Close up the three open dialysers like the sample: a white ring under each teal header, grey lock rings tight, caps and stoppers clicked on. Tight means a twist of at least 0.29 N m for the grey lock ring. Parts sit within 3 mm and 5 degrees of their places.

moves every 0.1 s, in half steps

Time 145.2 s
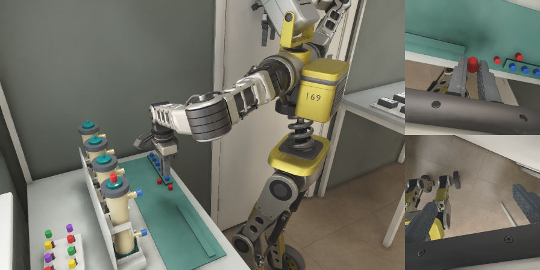C528 R575573603502600507546493588110e645533602 L471646455500600501452500588016e506570396

L463408467
L463410467
L461410468
L460410466
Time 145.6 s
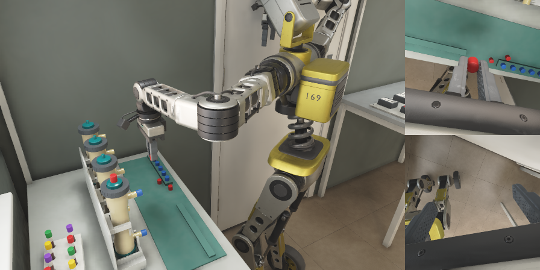C528 R575573603502600507546493588110e645533602 L463627448500600501452500588016e511569394

L456414464
L448422459
L437434457
L429448450498500501500
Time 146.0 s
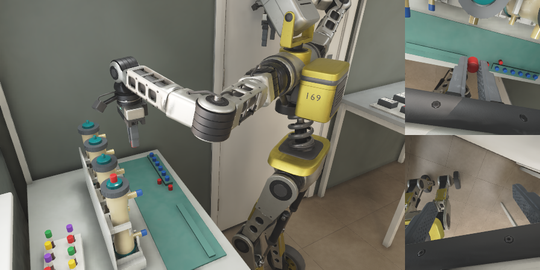C528 R575573603502600507546493588110e645533602 L453612440501600501452500588016e508569395

L423464449
L423480449
L434494459
L452502469
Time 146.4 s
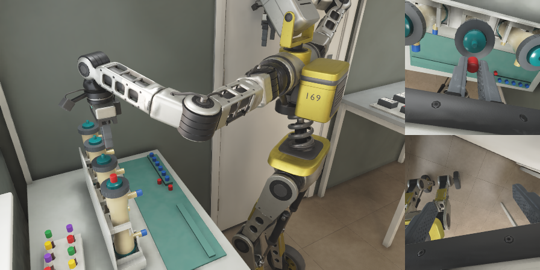C528 R575573603502600507546493588110e645533602 L438607430501600501452500588016e500571400

L472504482
L489502493
hold
hold
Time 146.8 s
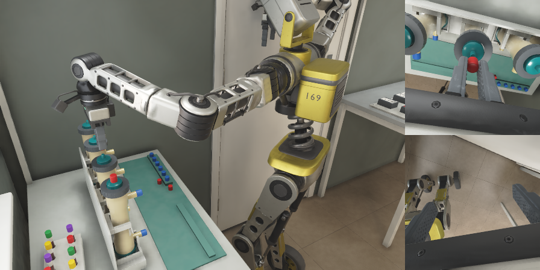C528 R575573603502600507546493589110e645533602 L434607427500600500452500588016e498572401

L497514499
L497526499
L497530499
L500530500
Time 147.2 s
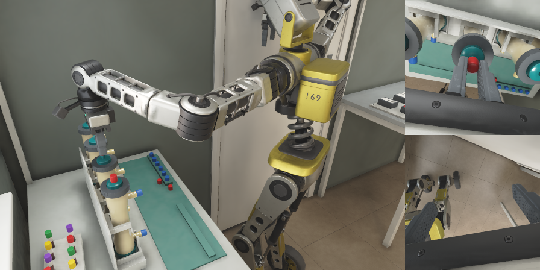C528 R575573603502600507546493588110e645533602 L434612427500600500452500588016e499572401

L500530500
L500528500
L500530500
L500538500
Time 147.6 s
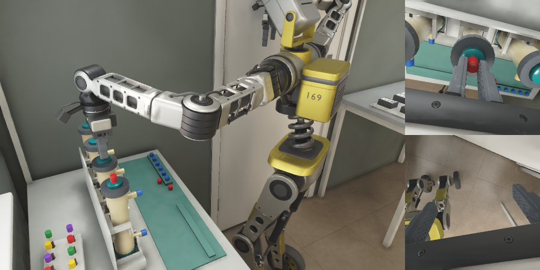C528 R576573603502600507546493589110e645533602 L434615428498600500452499588016e500572400

L499538498
hold
L499528498
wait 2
L499516498
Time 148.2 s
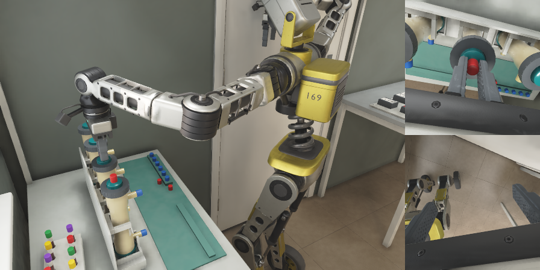C528 R576573603502600507546493589110e645533602 L434616428499600500452499588016e500572400

L499506498500500496512
L499504498
L500504500
hold
